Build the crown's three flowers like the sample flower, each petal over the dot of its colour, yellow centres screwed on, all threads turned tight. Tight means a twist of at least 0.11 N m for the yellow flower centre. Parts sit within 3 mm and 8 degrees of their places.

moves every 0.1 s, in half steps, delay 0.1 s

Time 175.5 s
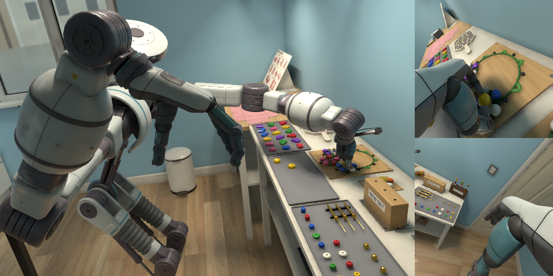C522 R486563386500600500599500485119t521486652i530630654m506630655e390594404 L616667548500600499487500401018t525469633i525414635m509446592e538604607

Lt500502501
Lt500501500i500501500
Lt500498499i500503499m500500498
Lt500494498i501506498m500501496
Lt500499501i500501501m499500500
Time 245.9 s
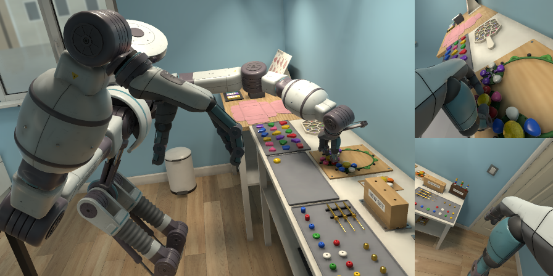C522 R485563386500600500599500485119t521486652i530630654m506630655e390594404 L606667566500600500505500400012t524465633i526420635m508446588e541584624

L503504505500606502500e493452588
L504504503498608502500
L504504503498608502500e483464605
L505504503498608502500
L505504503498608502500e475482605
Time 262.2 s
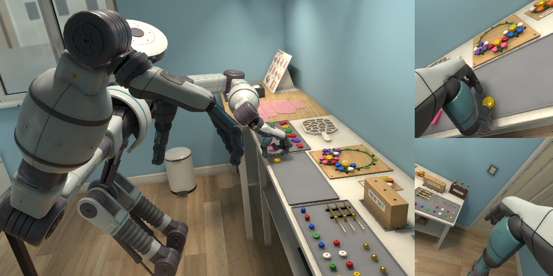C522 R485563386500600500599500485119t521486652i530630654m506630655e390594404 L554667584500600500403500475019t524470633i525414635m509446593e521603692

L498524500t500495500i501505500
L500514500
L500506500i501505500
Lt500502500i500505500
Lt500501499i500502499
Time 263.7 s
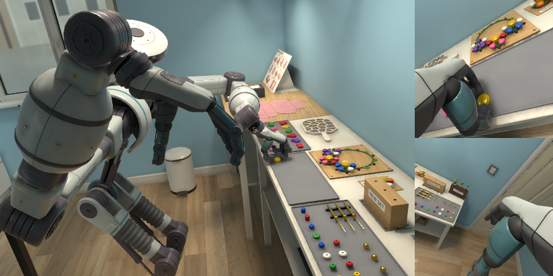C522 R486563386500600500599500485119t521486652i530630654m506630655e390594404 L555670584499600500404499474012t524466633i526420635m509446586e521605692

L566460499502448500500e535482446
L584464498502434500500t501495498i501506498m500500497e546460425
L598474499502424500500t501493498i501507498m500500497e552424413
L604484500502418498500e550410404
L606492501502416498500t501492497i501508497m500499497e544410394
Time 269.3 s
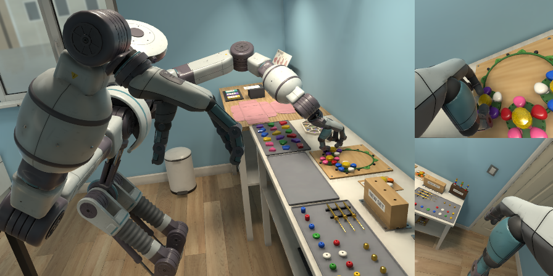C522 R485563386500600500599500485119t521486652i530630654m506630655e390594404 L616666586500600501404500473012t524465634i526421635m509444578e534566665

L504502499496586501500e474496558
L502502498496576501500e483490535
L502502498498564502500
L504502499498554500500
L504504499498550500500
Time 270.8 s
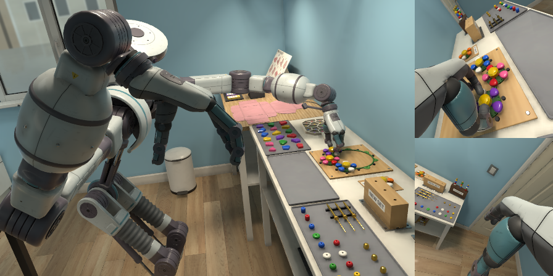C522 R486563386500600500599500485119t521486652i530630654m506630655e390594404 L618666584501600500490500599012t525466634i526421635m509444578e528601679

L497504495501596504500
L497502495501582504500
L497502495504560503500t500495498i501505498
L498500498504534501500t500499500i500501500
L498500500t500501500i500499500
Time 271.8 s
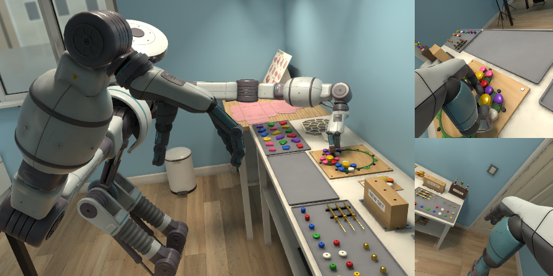C522 R486563385500600500599500485119t521486652i530630654m506630655e390594404 L617666584500600501530499595016t525468634i526419635m509444578e535608659

L499492506496412497500t499501500m500500507e463476605
L498496502498418500500m500500507e467472583
L498500500498424500500m500500507
L498500500496430497500m500501506
L499498504496432497500m500501505
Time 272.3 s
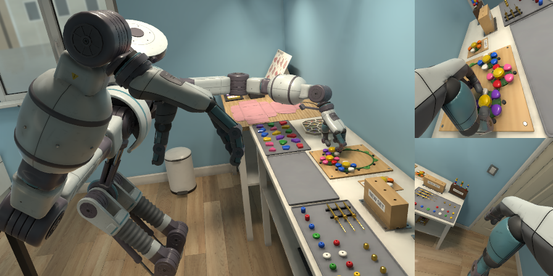C522 R485563386500600500599500485119t521486652i530630654m506630655e389594404 L617665584499600501456499590020t524470634i525414636m509445589e526604683

L499498504498434498500e491458527
L498500502500436498500
L498496500500438498500
L498502502500438498500
L500500502500430498500e509492487
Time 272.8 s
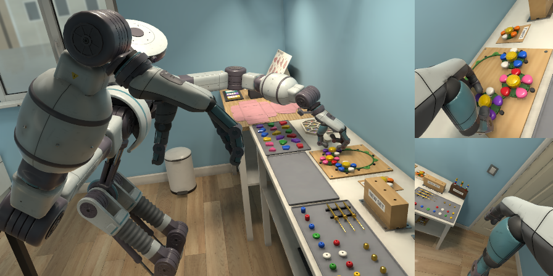C522 R485563386500600500599500485119t521486652i530630654m506630655e389594404 L617665585499600500414500550019t524470634i525414636m509446592e524597689

L498502502502424498500
L496498499502418498500
L496498497502406500500e531506439
L498500498502396500500
L498500498504388501500e543510396
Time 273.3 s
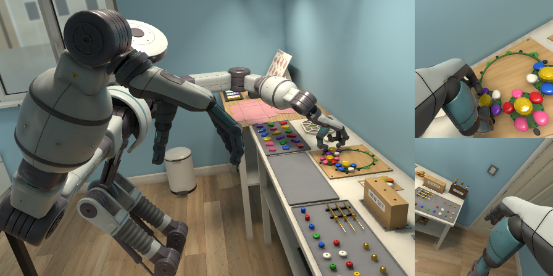C522 R485563386500600500599500485119t521486652i530630654m506630655e390594404 L616665585499600498403499477019t524470634i525414636m509446592e528598681

L496502497506386501500
L497500495506384501500e537518375
L495504495506384501500e534494372
L495500495505384503500e532452370
L495498495505388503500e525430374
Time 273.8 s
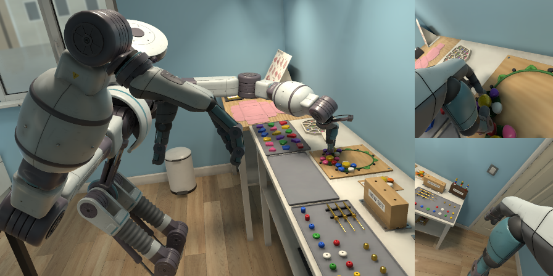C522 R486563386500600500599500485119t521486652i530630654m506630655e390594404 L615666585501600498470498405019t524470634i525414636m509446592e537601654

L499498496504404501500e516440391
L498500498504428501500t500498500i500502500e509460414
L500504500502460502500t500498499i500502499e502476449
L500508500500486502500t501496499i501504499m500500498
Lt500500499i500501500m500500501
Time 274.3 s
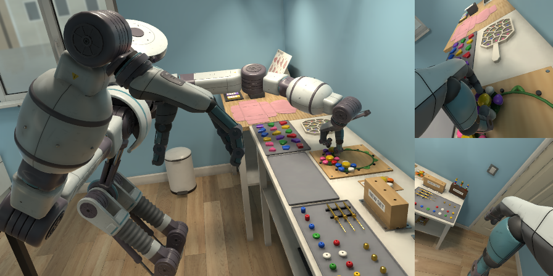C522 R486563386500600500599500485119t521486652i530630654m506630655e389594404 L615667584500600500534500406017t524468633i525416635m509446592e541588630

Lt500498499i500502499m500500499
Lt499500500i500499500m500500501
Lt500500501
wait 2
Lt500497500i500503501e501488496
L500500498t500495500i500504501
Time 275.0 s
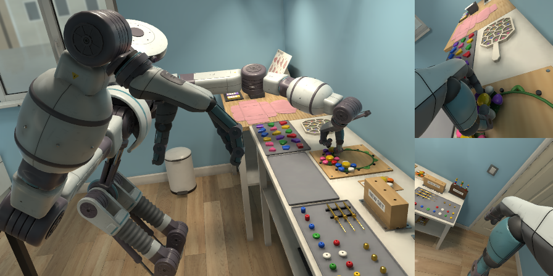C522 R486563386500600500599500485119t521486652i530630654m506630655e389594404 L615667584500600500534500406015t524467634i526417635m509446592e541588630

L500498498500504500500t500500499i500505500e501482494
L502500498500510500500t500500499i500501499e500480498
L502500500500524500500t501497498i501504497m500500498e500478512
L500502500500540500500i501503498m500500496
L502500502500570500500t500497500
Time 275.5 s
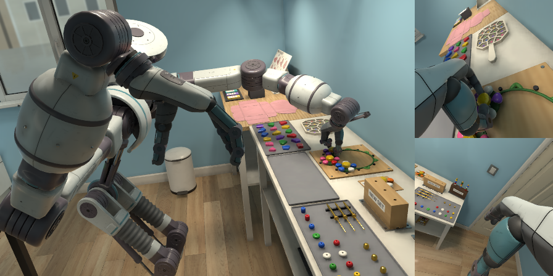C522 R486563386500600500599500485119t521486652i530630654m506630655e390594404 L615667584500600500522500402012t524465633i526419635m509446591e541584630

L502502502498598502500m500500496e492452580
L501502504498610502500e486458601
L503502505498612500500m500500497
L504504503498612500500e476478607
L504504503498612500500
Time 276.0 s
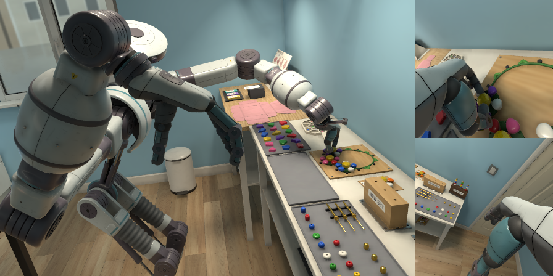C522 R485563386500600500599500485119t521486652i530630654m506630655e390594404 L615667585500600501436500423012t524465633i526419635m509446586e538574651

L504504501498612502500e467486604
L504504501496610501500
L504504501496598501500e467502583
L506504501496584499500e474500560
L504506499496574501500
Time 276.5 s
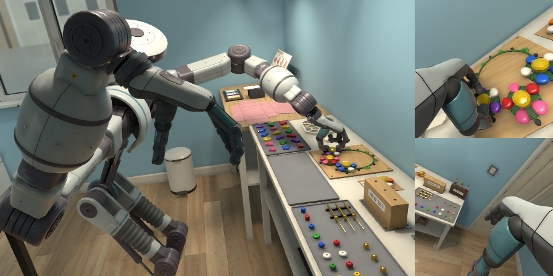C522 R485563386500600500599500485119t521486652i530630654m506630655e390594404 L616667585500600501400500508012t524465633i526419635m509446585e530571675

L504506499498564502500
L504506499498556502500
L504506501498550502500e496510511
L506506501498548502500
L506504499498550502500e497548514
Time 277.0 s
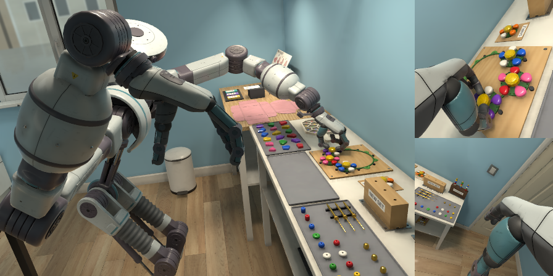C522 R485563386500600500599500485119t521486652i530630654m506630655e389594404 L617667585501600501420500559012t524465633i526419635m509446585e527572682

L504506499497550504500e499580514
L504506499497550504500t501496498i500502500e498594510
L504506499498552502500e500594498
L505506497500556502500e506598479
L503506496499566504500e513600458
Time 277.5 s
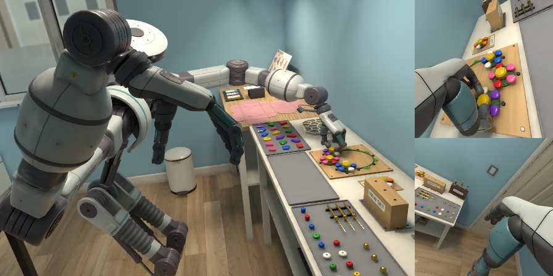C522 R485563386500600500599500485119t521486652i530630654m506630655e390594404 L617667585501600500456500590012t525466633i526420635m509446585e526589685

L503506495499574504500t500495498m500499499e517596436
L503504495499582504500e527586407
L501506494501594504500t499494497i500503499m500499497e535560374
L499508494501594504500t499493498i500504499
L497506493501578504500t500493498i501505499m500500497
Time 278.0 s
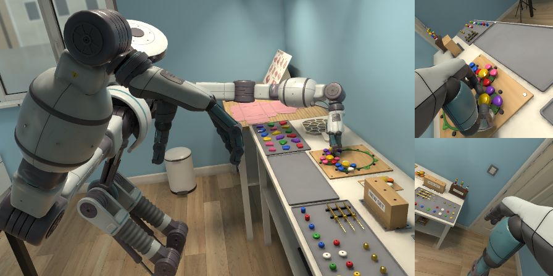C522 R485563386500600500599500485119t521486652i530630654m506630655e390594404 L618667584502600499529500596012t525465633i526420635m509445583e532611667

L497504495501554504500t500496499i501503500m500500499
L499504496503532505500t500499500i500500499m500500501
L498502498504508503500t500501500i500499500m500500502
L498500498502488502500
L500498502502462502500t500502500i500498501
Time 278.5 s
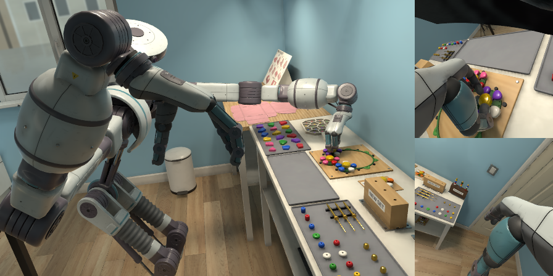C522 R486563386500600500599500485119t521486652i530630654m506630655e389594404 L617667583501600500558500581013t525466633i526420635m509445583e537609648

L502494502502428500500t500502500i499497500m500500501e472514600
L501492506500406500500t500503500i499495500m500501503
L498494508498404500500t499502500m500501506e455508622
L497496504496410499500m500500507e457500604
L498498502496416499500t499501500
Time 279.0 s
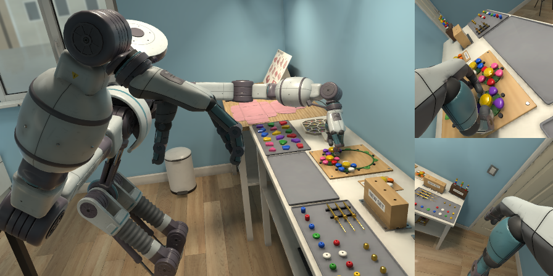C522 R485563386500600500599500485119t521486652i530630654m506630655e390594404 L618665584500600502494498600018t525469633i525414635m509446588e530612671

L498502502496422499500m500500503
L498500502498426500500m500500502
L498502502498428498500
L500500502498430498500
L498500502498430498500
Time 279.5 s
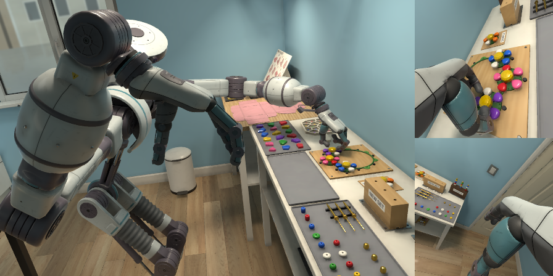C522 R486563386500600500599500485119t521486652i530630654m506630655e390594404 L617665585500600500432499573020t524470633i525414635m509445592e523609686

L498500502500428498500
L498502502500424500500
L498500500500418500500
L498500500502410498500
L498502500504398499500e532510431
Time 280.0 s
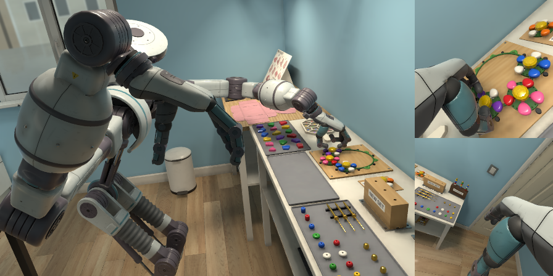C522 R486563386500600500599500485119t521486652i530630654m506630655e390594404 L617665585500600499401500513020t524470633i525414635m509445593e523610686

L496502499504388501500
L496500497504384501500e542514392
L495504497504384501500
L496502497506384501500e538508371
L495504495505386503500e537470377
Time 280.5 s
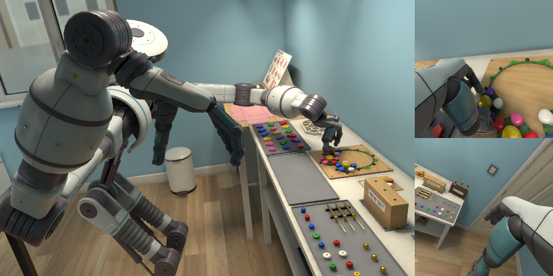C522 R486563386500600500599500485119t521486652i530630654m506630655e390594404 L616665585501600497436498423020t524470633i525414635m509445593e532614664

L495502493505392503500e538418389
L496498497504400501500e537396397
L500496500504412501500e522412411
L500498500502426502500t500499500i500501500e514444419
L498506500502454502500e507470446
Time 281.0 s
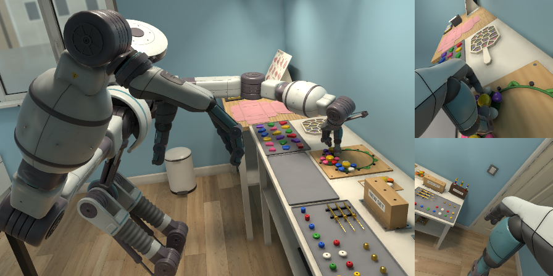C522 R485563386500600500599500485119t521486652i530630654m506630655e390594404 L615666584501600499519499402020t524470633i525414635m509445593e540598638

L500508500502482502500t500497499i500503499m500500499
Lt500498500i500502500m500500501
Lm500501500
Lt500501501m500500501
Lt499500500i500501500
Lt500499500i500499500
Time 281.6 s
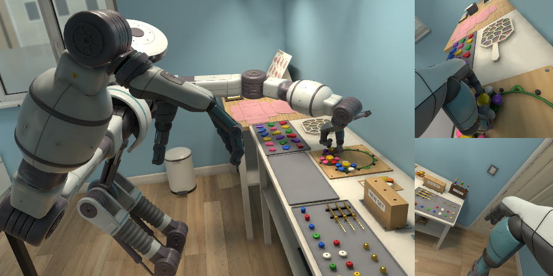C522 R486563386500600500599500485119t521486652i530630654m506630655e390594404 L615667584500600500533500406016t524468633i526417635m509446593e541595631

Lt500499500i500499500
Li500501500e500494500
L500502500t500496500i501505500
Lt500495500e500488498
Li500499500
Lt500500499i500501499m500500499
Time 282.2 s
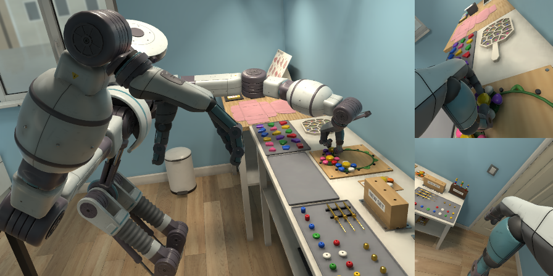C522 R486563386500600500599500485119t521486652i530630654m506630655e390594404 L615667584500600500533500406012t524465634i526419635m509446593e541593630

Lt500499498i500504498m500500497
Lm500501496
L500500500500502500500t500498499m500500496e500492500
L500500498500508500500m500500496e499484504
L500500498500520500500m500500497e500468510
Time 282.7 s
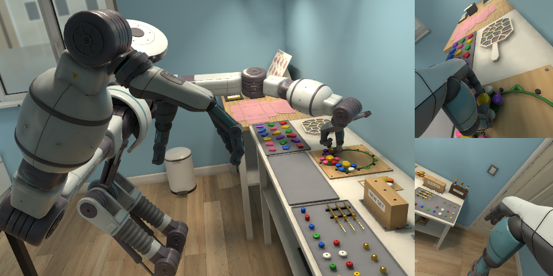C522 R486563386500600500599500485119t521486652i530630654m506630655e390594404 L615667584500600500532500405012t524465633i526419635m509446589e541592630

L500502500500536500500m500500498e500458522
L502502502500566500500
L501502504498594502500m500500499e495452576
L501504504498610502500
L503504505498612502500
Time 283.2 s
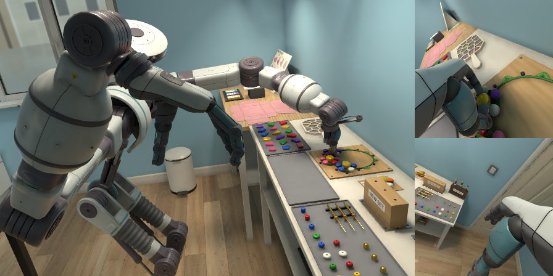C522 R485563386500600500599500485119t521486652i530630654m506630655e390594404 L615667584500600500476500403012t524465632i526419635m509446586e540582640

L504502503498612500500
L504504503498612500500
L506504501498614500500e464486611
L506502501498612502500
L506502501496602501500e464496587
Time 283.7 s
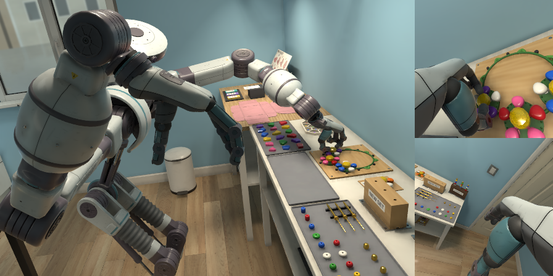C522 R485563386500600500599500485119t521486652i530630654m506630655e390594404 L616667585500600501404500471012t524465633i526419634m509446586e534575667

L504504501496588501500
L504504499496578501500
L504504499496568501500e486504530
L504504499496558501500
L504504499498552502500
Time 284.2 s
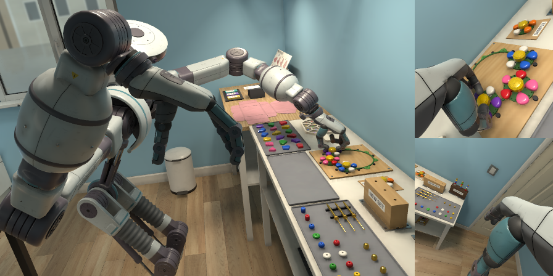C522 R485563386500600500599500485119t521486652i530630654m506630655e390594404 L616667585500600501410500543012t524465633i526419634m509446586e527575682

L504504499498552502500
L506504499498552500500
L506504499498552500500
L505504497500552502500t501496499i501503500m500500498e502578498
L505504497500552502500e501592494
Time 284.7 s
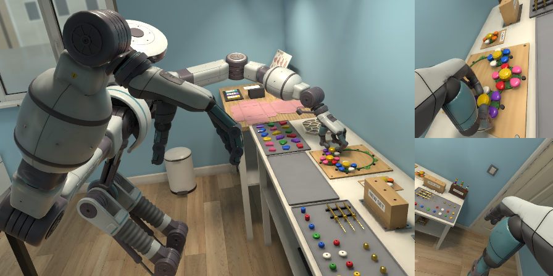C522 R485563386500600500599500485119t521486652i530630654m506630655e390594404 L617667585501600501440500580012t524466633i526420634m509446585e526581685

L505506497497556504500t500495498i500504499m500499497e504596480
L503506496497566504500t500494498i500504499e510596459
L503506495500576502500m500499498e518596432
L503506495500584502500m500500498e527584404
L501506494501594504500t500493497i501505498m500500498
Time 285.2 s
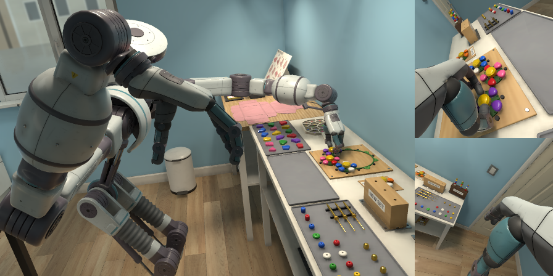C522 R485563386500600500599500485119t521486652i530630654m506630655e390594404 L617667584502600500496500600013t525466634i526421635m509445582e528605677

L499506494501594504500m500500498
L499506494501578504500
L499504496502556502500t499496498i500503499
L499504496502532502500t499499500i500501500m500500501
L500502498t499501500i500499500
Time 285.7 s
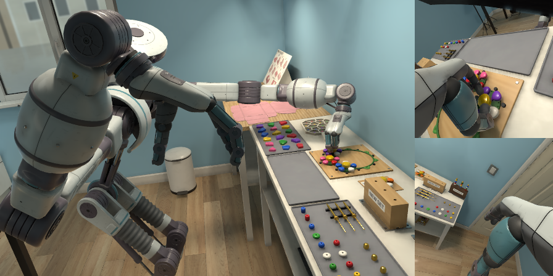C522 R485563386500600500599500485119t521486652i530630654m506630655e390594404 L617667583501600499559500581013t526466633i526420635m509445580e537609651

L500498498504490503500
L502496500504466503500t500502500i500498500
L502494502502432500500t500502500
L501492506500406500500t500504500i499495500m500501502e460516631
L500492508498400498500t499502500m500501506e459486635
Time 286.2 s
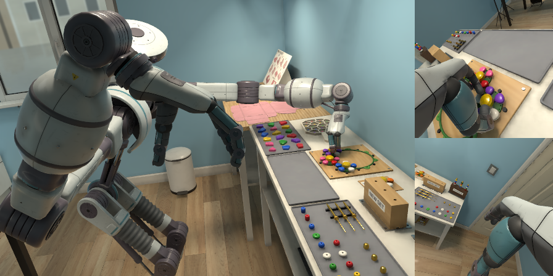C522 R486563385500600500599500485119t521486652i530630654m506630655e389594404 L618666583500600502531499595016t526468633i526418635m509445581e535610657

L499494506496404497500m500500507e463442621
L498498502496414497500m500500507e471434592
L496500501496426499500m500500506
L498502502496434499500
L499500504496436499500m500500503e485464536
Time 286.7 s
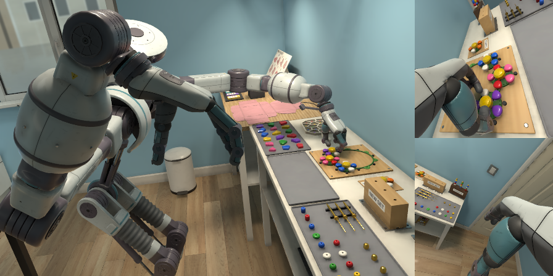C522 R485563386500600500599500485119t521486652i530630654m506630655e389594404 L617665584499600501456499590019t525470633i525414635m509446591e527600683

L499498504498438498500
L498498502500440498500e495454513
L498500502500442498500
L498500500500440500500
L498502502500434500500e509490485
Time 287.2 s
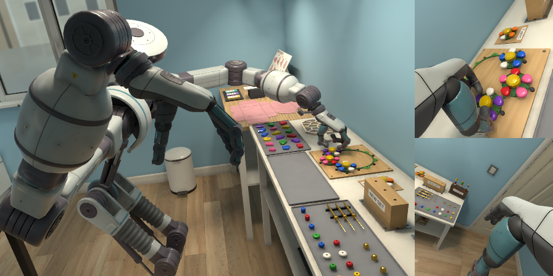C522 R485563386500600500599500485119t521486652i530630654m506630655e390594404 L617665585500600500415500553019t525470633i525414635m509446593e525590688

L500500502500428498500
L500498502502422498500
L498500500502412500500e527502446
L496500497504402501500
L496500497504392499500e542506404
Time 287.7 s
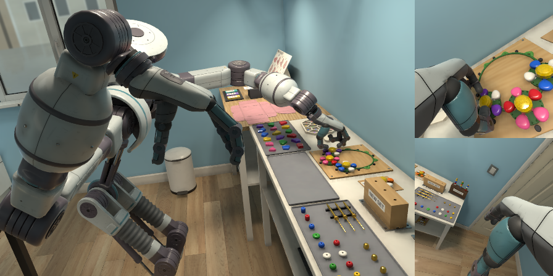C522 R485563386500600500599500485119t521486652i530630654m506630655e390594404 L616665585499600498401499485019t525470633i525414635m509446593e528590681

L496504497504388499500
L496502497504388501500e537518385
L495502497504388503500
L495500495505388503500e527504375
L493506495505394505500e522474378
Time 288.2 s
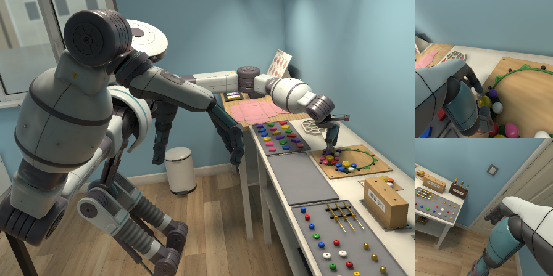C522 R486563386500600500599500485119t521486652i530630654m506630655e390594404 L616666585501600498460498409019t525470633i525414635m509446593e537594656

L497500493504412503500e517454393
L499504496504436503500t499497500i500502501e508464420
L498506498502466502500t500498499i500501500e504476452
L498506500t500499500
L500504502i500501500
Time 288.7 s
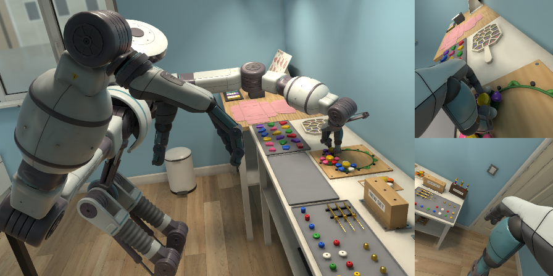C522 R486563386500600500599500485119t521486652i530630654m506630655e389594404 L615667584500600500517500401017t524468633i525416635m509446593e541587634

Lt500498499i500503499m500500499
Lt500499500i500501500m499500500
Li500499500
Li500499501m500500501
hold
Lt500498500i500502500
